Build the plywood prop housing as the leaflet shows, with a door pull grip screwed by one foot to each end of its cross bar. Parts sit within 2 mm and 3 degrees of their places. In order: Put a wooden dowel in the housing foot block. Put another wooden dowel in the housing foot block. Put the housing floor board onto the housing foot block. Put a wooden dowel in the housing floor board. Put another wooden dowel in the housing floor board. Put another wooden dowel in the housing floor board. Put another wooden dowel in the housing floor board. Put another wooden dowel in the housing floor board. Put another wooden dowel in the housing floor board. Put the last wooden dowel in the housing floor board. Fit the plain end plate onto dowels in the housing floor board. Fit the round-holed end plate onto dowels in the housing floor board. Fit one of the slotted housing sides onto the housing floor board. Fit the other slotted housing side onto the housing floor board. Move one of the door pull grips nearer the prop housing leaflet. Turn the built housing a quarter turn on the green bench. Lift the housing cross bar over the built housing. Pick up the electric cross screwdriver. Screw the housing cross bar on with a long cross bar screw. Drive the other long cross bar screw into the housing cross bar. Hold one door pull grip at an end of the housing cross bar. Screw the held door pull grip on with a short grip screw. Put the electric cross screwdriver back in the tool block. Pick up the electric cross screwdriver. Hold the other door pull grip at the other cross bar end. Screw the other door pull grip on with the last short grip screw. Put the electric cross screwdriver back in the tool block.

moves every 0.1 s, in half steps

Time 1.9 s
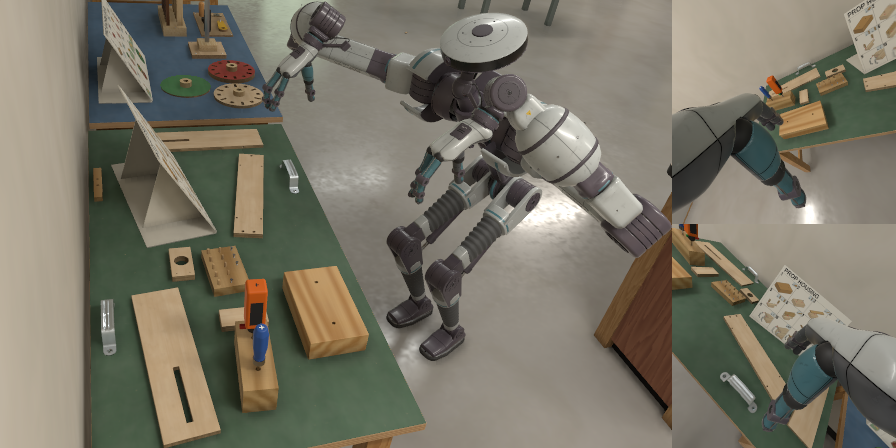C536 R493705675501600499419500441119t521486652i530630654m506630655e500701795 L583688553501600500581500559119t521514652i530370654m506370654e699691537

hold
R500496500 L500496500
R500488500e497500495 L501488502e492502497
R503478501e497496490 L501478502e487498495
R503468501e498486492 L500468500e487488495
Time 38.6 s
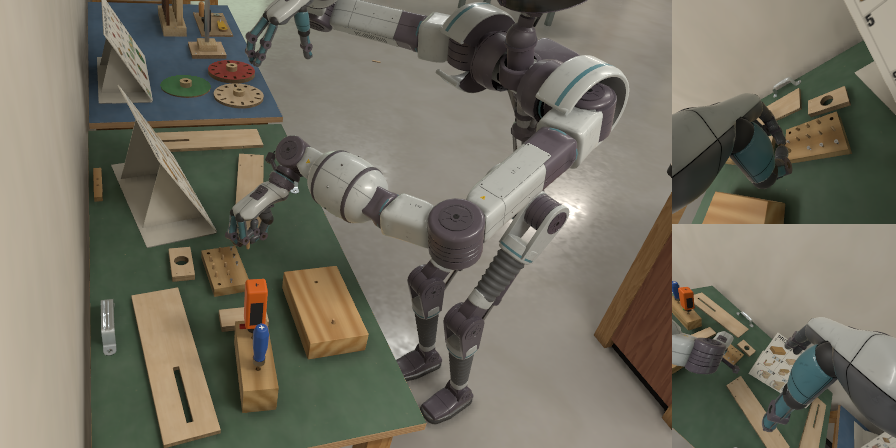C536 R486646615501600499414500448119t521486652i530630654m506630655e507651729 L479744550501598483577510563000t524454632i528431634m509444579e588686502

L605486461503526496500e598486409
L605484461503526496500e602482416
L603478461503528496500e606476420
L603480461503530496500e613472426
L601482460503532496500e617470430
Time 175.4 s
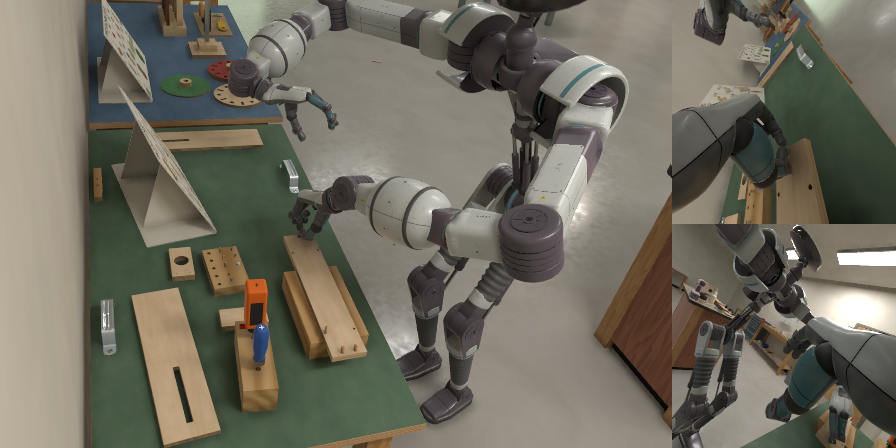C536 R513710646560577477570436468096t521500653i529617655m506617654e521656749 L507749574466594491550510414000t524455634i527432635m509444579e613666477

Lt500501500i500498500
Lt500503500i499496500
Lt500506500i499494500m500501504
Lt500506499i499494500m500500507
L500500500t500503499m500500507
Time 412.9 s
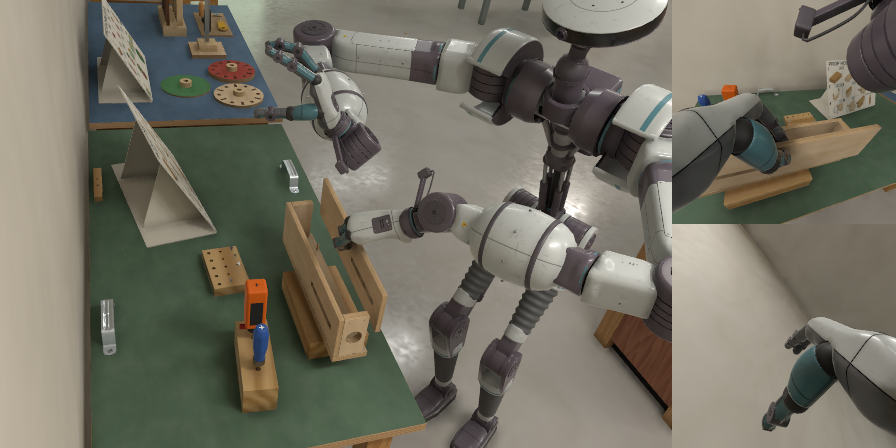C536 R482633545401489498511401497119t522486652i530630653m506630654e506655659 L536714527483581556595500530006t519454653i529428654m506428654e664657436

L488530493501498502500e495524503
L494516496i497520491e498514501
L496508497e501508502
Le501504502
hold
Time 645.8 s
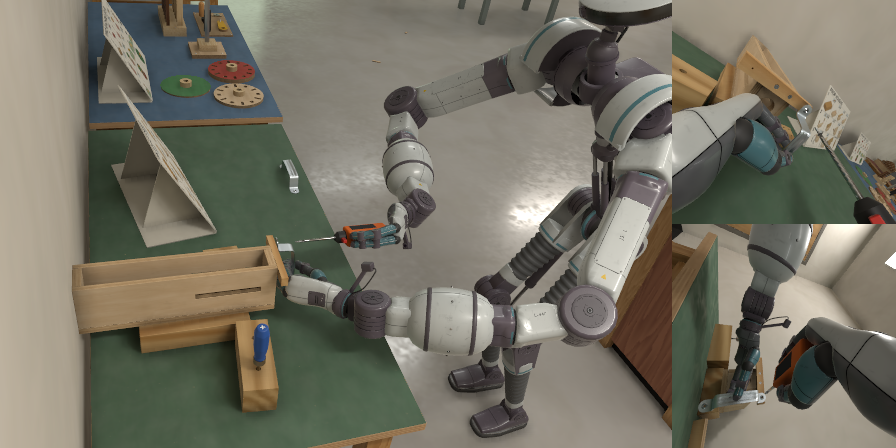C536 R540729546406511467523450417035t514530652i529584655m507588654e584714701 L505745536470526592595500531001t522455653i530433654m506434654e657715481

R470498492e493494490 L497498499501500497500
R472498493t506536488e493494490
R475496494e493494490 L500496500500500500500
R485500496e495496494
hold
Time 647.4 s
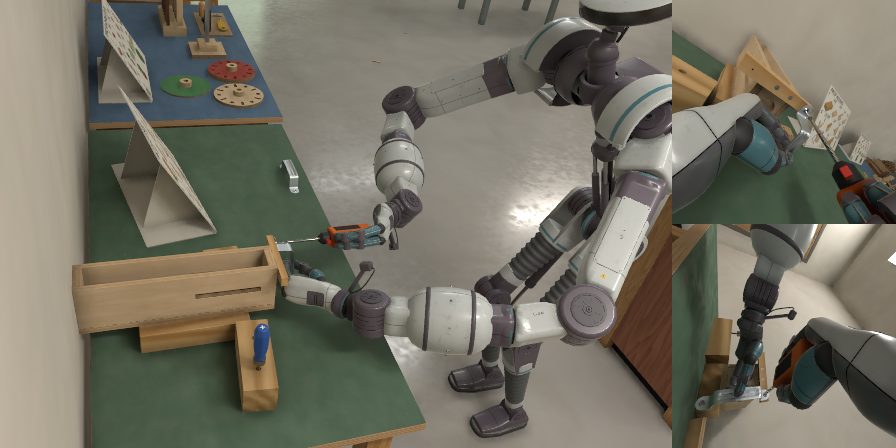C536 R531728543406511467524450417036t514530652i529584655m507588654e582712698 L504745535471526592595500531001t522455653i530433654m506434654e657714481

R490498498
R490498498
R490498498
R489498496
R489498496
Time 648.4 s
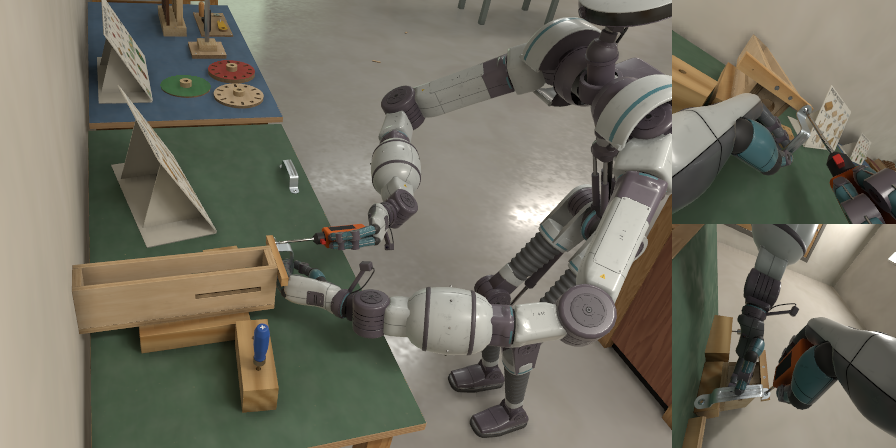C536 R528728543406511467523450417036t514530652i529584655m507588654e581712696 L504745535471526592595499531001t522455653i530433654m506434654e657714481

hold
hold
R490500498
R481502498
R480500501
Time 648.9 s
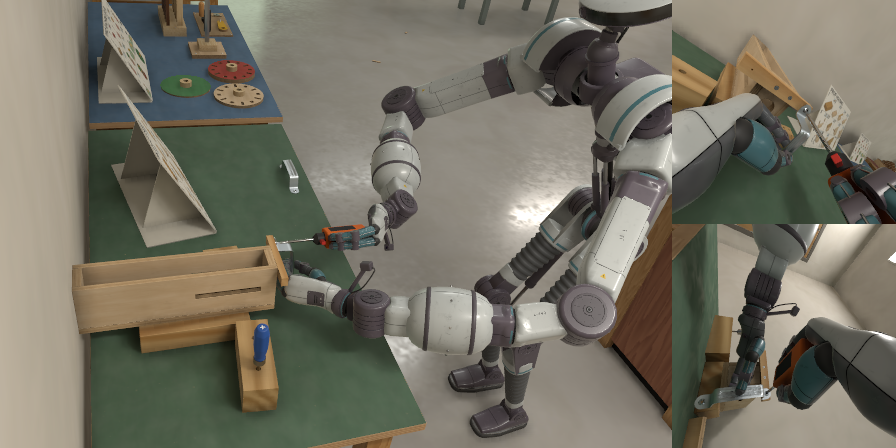C536 R528728542406511467524450417035t514530652i529583655m507588654e581712696 L505745536471526592595500531001t522455653i530433654m506434654e657714481

Lm500507496
R481498498t510538488m499485496
hold
hold
R479500499500502500500
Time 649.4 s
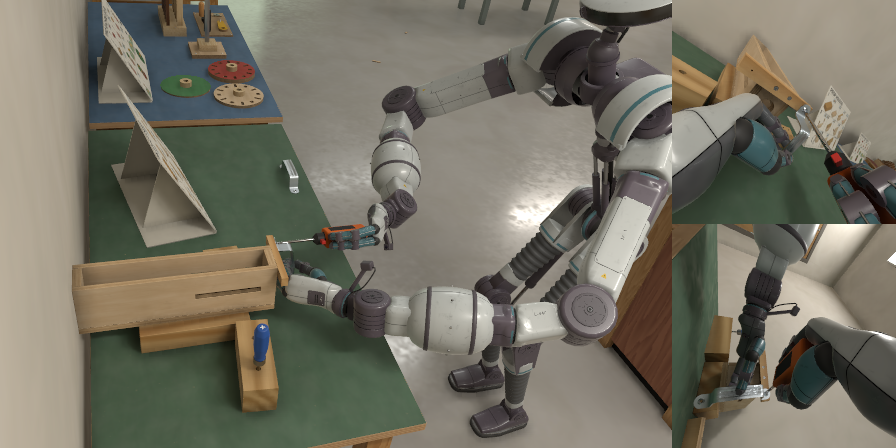C536 R528728542406511466524450417036t516529652i529584655m506588654e581712696 L505745535471526592595500531001t522455653i530433655m505434654e657714481

hold
hold
hold
hold
hold
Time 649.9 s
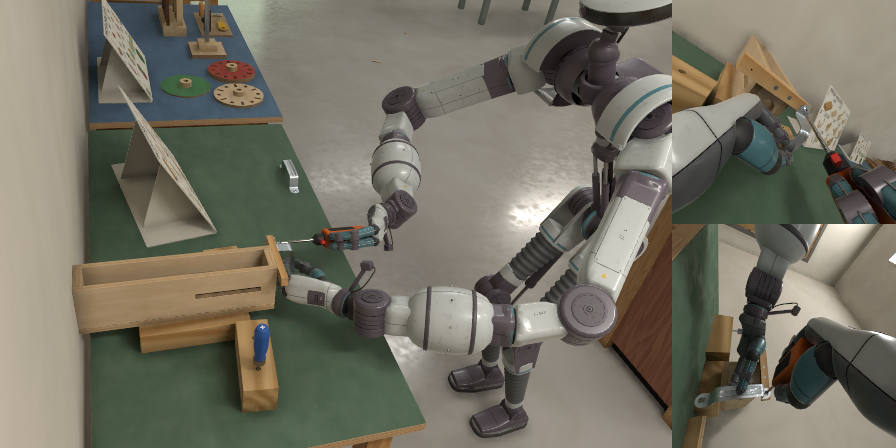C536 R528728543406511467524450416035t518529652i529584655m506587654e581712696 L505745536471526592595500531001t522455653i530433655m505434654e657714481

hold
hold
hold
hold
hold
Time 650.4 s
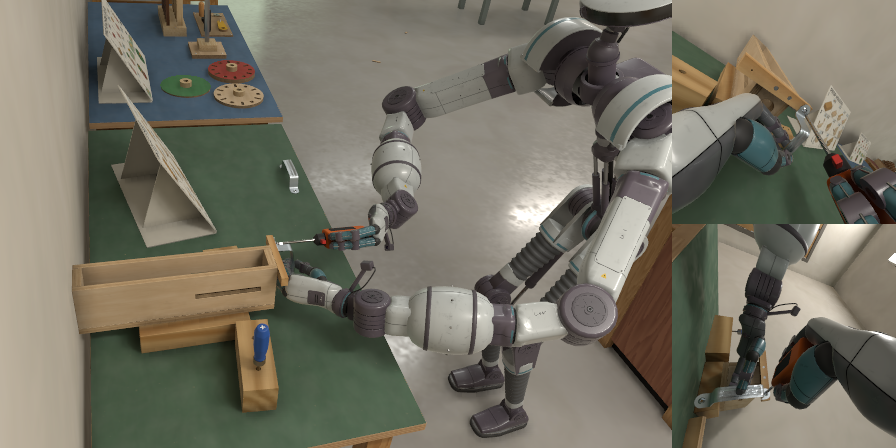C536 R528728543406511467524450417035t519529652i529584655m506586654e581712696 L505745536471526592595500531001t522455653i530433655m505434654e657714481

hold
hold
hold
hold
R487498500
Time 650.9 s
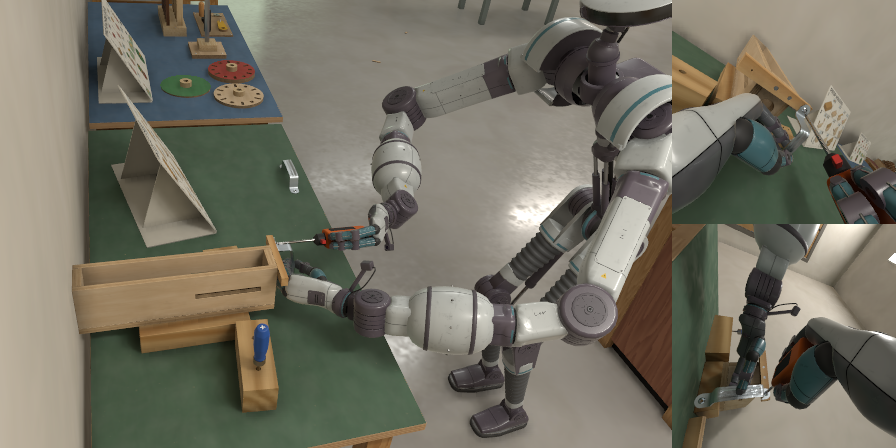C536 R528728543406511467524450417035t519529652i529584655m506586654e581712696 L505745536471526592595500531001t522455653i530433655m505434654e657714481

R496496502
R498498501
hold
hold
hold
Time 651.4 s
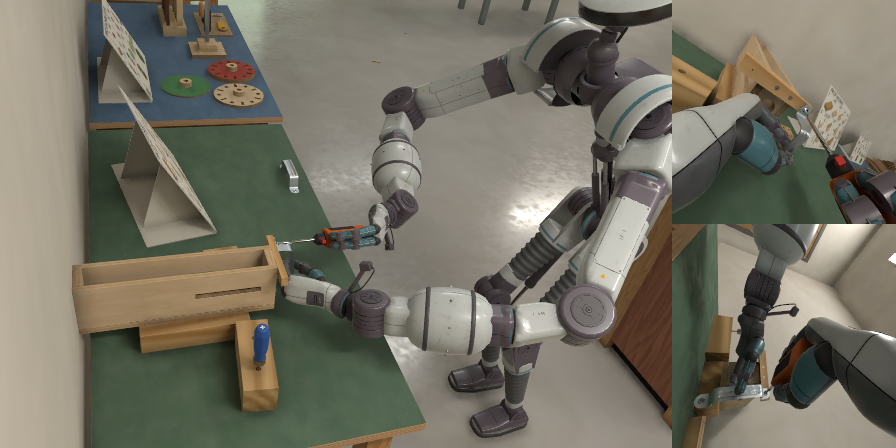C536 R528728543406511467524450417036t520529652i529584655m506586654e582712697 L504745535471526592595500531001t522455653i530433655m505434654e657714481

R497498499
hold
R497496499
R498494501
R498494501
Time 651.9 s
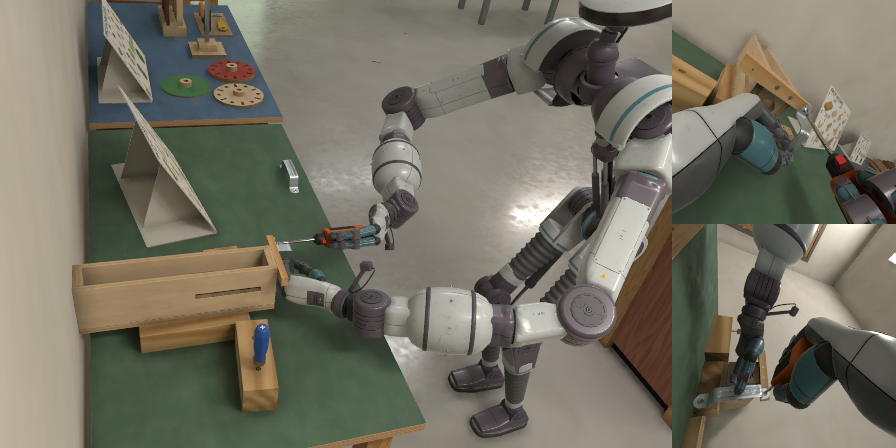C536 R528728543406511467523450416036t520529653i529584655m506586654e582712697 L504745535471526592595500531001t522455653i530433655m505434654e657714481

R500494500
Lt501477491i499516493m501507497
R500496500
hold
hold
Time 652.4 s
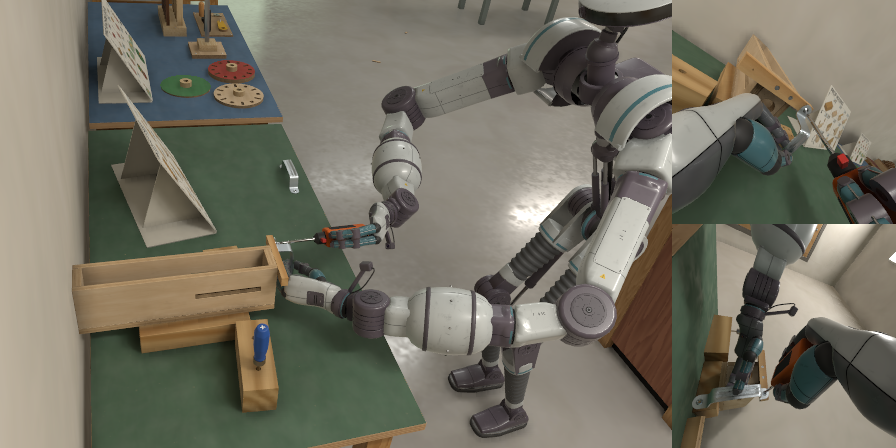C536 R528727543406511467523450416036t520529653i529584655m506586654e581712697 L504745535471526592595500531001t521455653i529433654m506433655e657714481

hold
hold
R501496502
hold
hold
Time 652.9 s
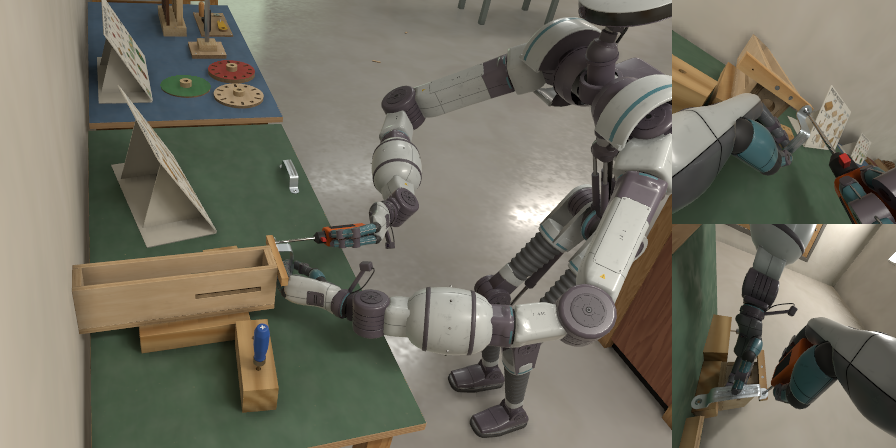C536 R528727543406511467523450417036t520529653i529584655m506586654e581712697 L504745535471526592595500531001t521455653i529433654m506433655e657714481

hold
R500498500
R496496500
R488498499
R481500498
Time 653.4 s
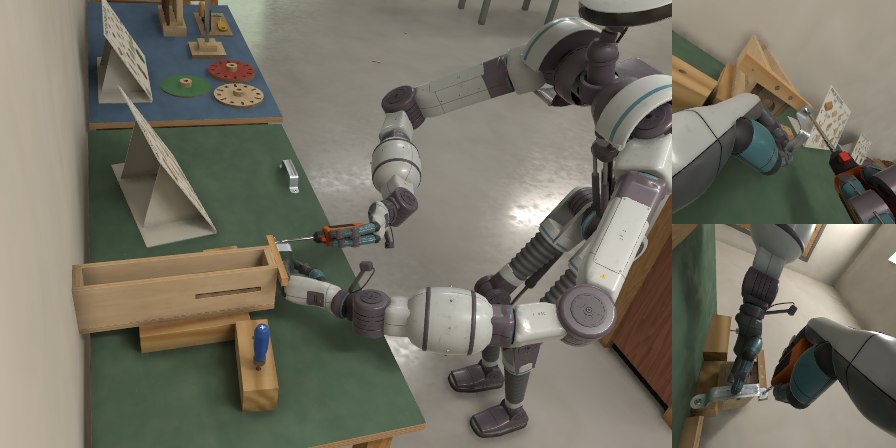C536 R528727543406511467524450417035t520529653i529584655m506586654e581712697 L504745535471526592595500531001t521455652i529433654m506433655e657714481

R482500500
hold
R484500499
hold
hold
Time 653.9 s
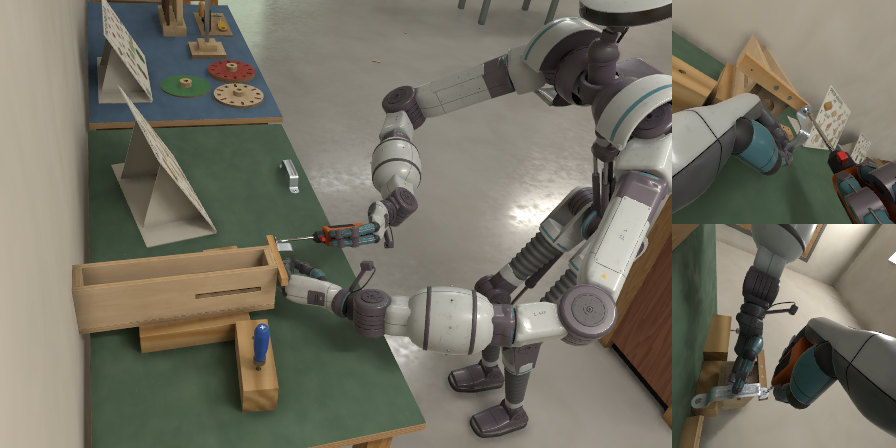C536 R528727543406511467523450417035t520529652i529584655m506586654e582712697 L505745536471526592595500531001t521455652i529433654m506433655e657714481

hold
R479500497
hold
hold
hold
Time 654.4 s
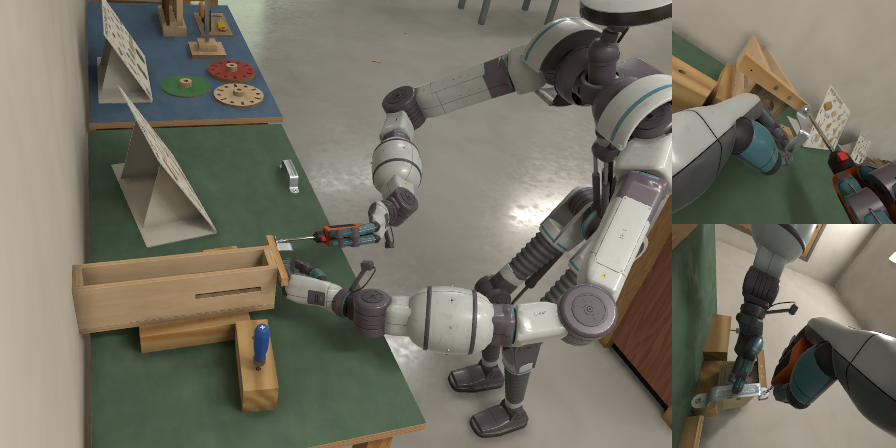C536 R528727543406511467523450417035t520529652i529584655m506586654e582712697 L505745536471526592595500531001t521455652i529433654m506433655e657714481

hold
hold
hold
hold
hold
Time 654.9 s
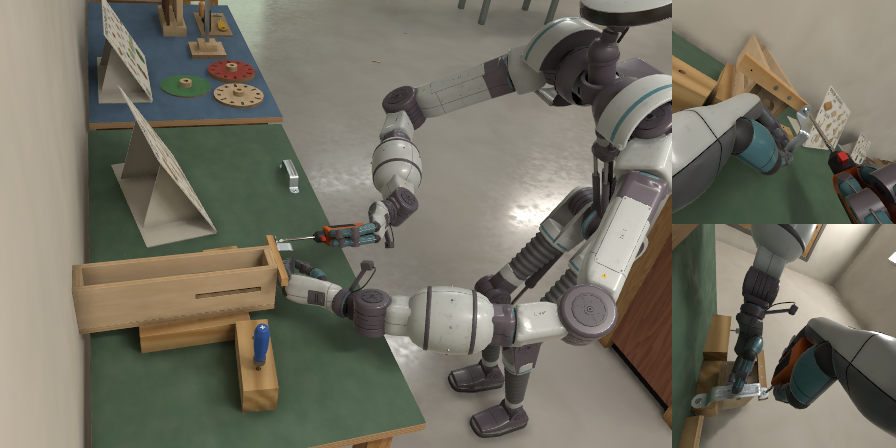C536 R528727543406511467523450417035t520529652i529584655m506586654e582712697 L505745536471526592595500531001t521455652i529433654m506433655e657714481

hold
hold
R496500495
R518498500
R517496503
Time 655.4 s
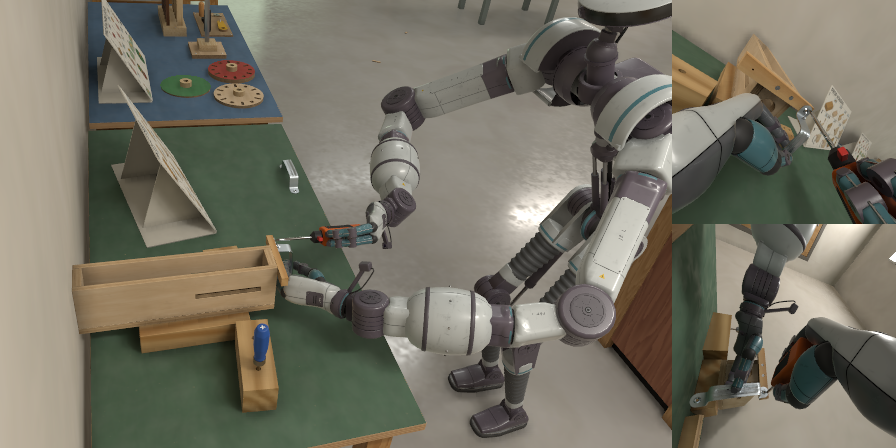C536 R527727543406511468523450416035t520529653i529584655m505586654e581712697 L504745535471526592595499531001t521455652i529433654m506433655e656714481

hold
hold
hold
hold
hold
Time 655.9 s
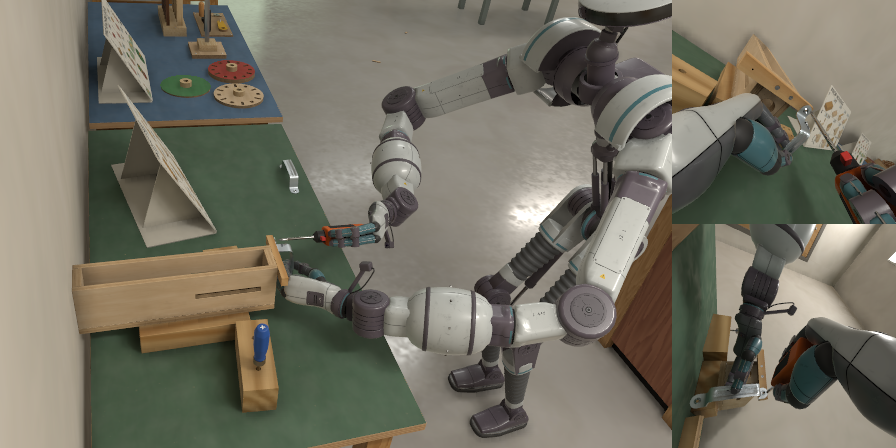C536 R528727543406511467523450417035t520529653i529584655m505586654e582712697 L504745535471526592595499531001t521455652i529433654m506433655e657714481

R518492509e501492511
R535486521e503490525
R545476538e506490541 L503498501
R546472549499500498500e510490553
R537468553495502489500e512488552
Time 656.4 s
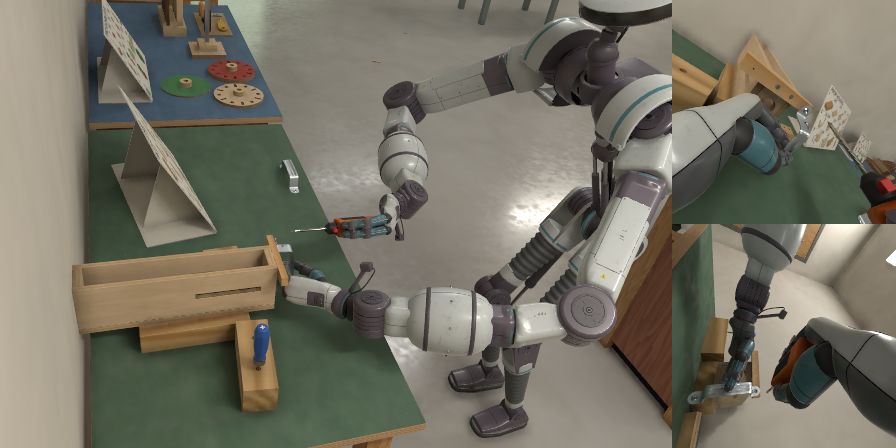C536 R536723550406511467523450417035t520529653i529584655m505586654e583710705 L505746535471526592595499531001t521455652i529433654m506433655e657714481

R526468550490506480500e512488543 L501494502
R505476538489510472500e507494528
R487484524486510467500e502496513
R471492514484510466500e499496503
R459492511484510468500e496492500
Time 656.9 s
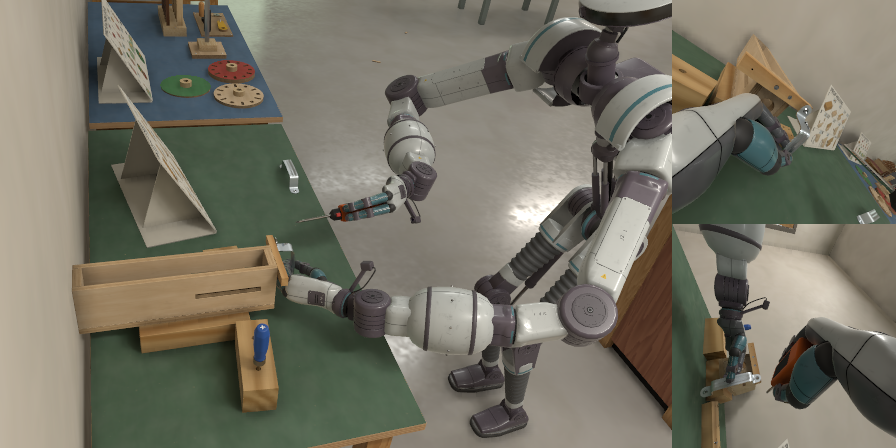C536 R536719559409531471504438422035t520529653i529584655m505586654e585708711 L505745536471526592595500531001t521455652i529433654m506433655e657714481

R452496512484510468500e494492496
R448496512485510465500e492490497
R443496512485510465500e489486496
R441496511485510465500e488484494 L502498499
R439500512484510466500e488484497
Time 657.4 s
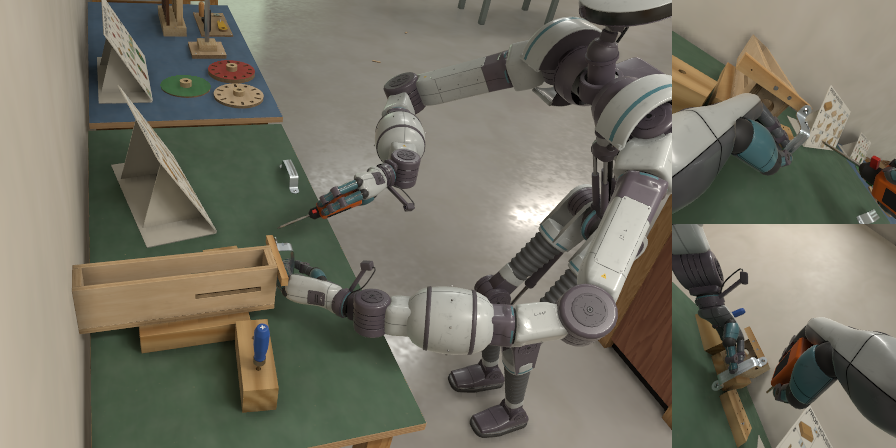C536 R522720562420554473476431431035t520529653i529584655m505586654e583706711 L505745536471526592595499531001t521455652i529433654m506433655e657714481

R437496512484510468500e488480497
R436496515486510467500e486478498 Lt503477492
R439494516486510467500e486474498
R442494517485508465500e484474499
R442492517484508466500e485472501
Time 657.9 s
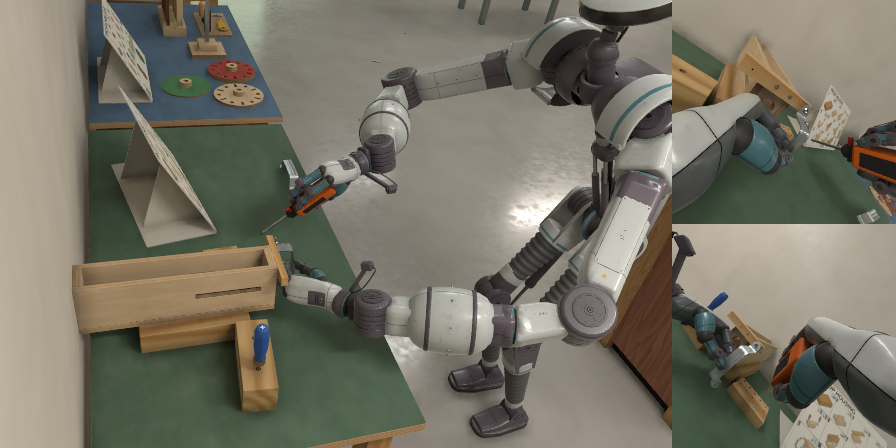C536 R507720565437572471451434443035t520529653i529584655m505586654e579700710 L505745536471526592595500531001t521455653i529433654m506433655e657714481

R444494518484510466500e484472499
R445490520486510467500e484470499
R450492520486510467500e486470498
R451492519486510467500e486470498
R455492517484510466500e485470496
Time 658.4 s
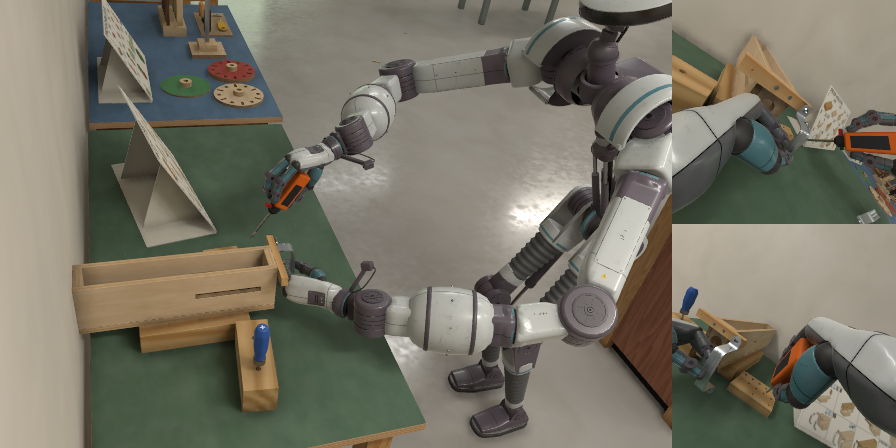C536 R494720569459584465427446457035t520529653i529584655m505586654e575693709 L505745535471526592595500531001t521455653i529433654m506433655e657714481

R456496515484510466500e484472494
R458500514486510467500
R460502513487510468500
R465504510489508472500
R472506507490506478500
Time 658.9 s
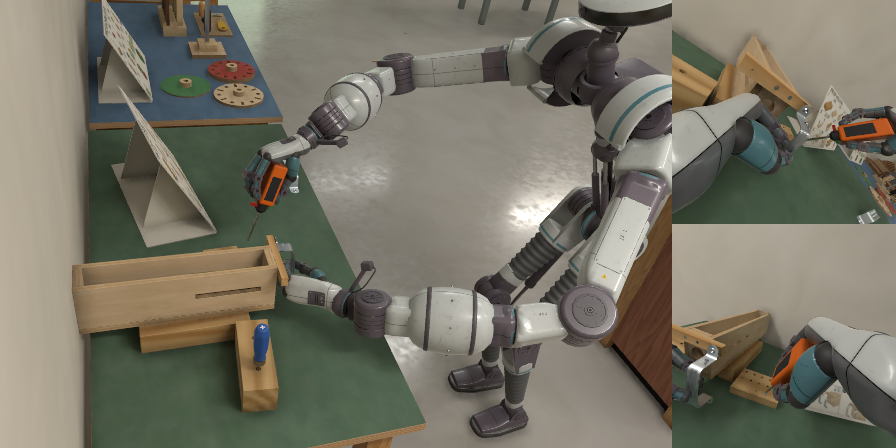C536 R484721572481588456411466469036t520529653i529584655m505586654e572687707 L505745535471526592595500531001t521455653i529433654m506433655e657714481

R484504503493504486500
R490504503496502491500
R496500500498502496500
hold
R500498500
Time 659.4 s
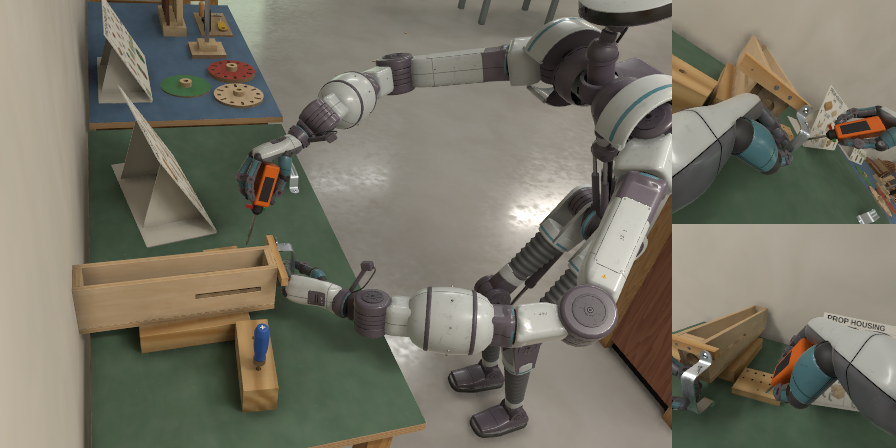C536 R481722572487587453408472472036t520529653i529584655m505586654e571687705 L505745536471526592595500531001t521455653i529433654m506433655e657714481

hold
hold
hold
R487504502503500501500
R474512501503502501500
R475516499503502501500
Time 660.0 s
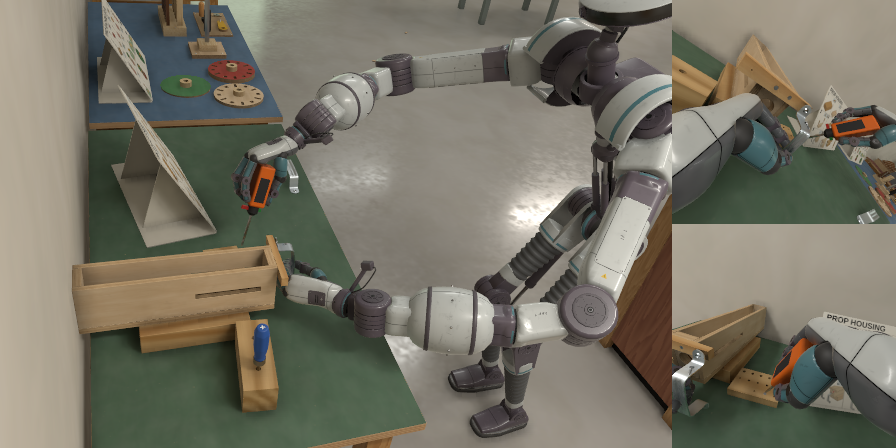C536 R478724572486588454408472473036t520529653i529584655m505586654e571687704 L505745536471526592595500531001t521455653i529433654m506433655e657714481

R486516498
R496508497
R499502498
R502498499
hold
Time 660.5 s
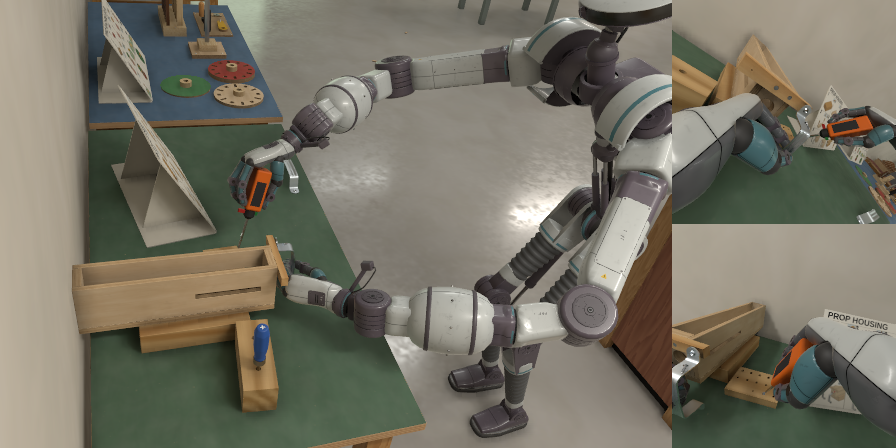C536 R477726572486588455408471473036t520529653i529584655m505586654e570688702 L505745536471526592595500531001t521455653i529433654m506433655e657714481

hold
hold
hold
R500500500e497494499
R501504497e499494498
R500506496
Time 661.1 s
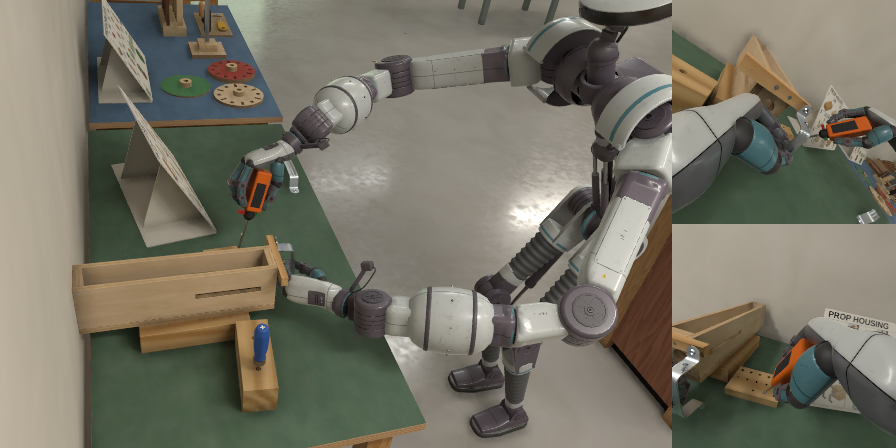C536 R477727571486588455408471473036t520529653i529584655m505586654e570687702 L505745536471526592595500531001t521455653i529433654m506433655e657714481

R502506495
R500508496
R498506496
R499506498
R499508498
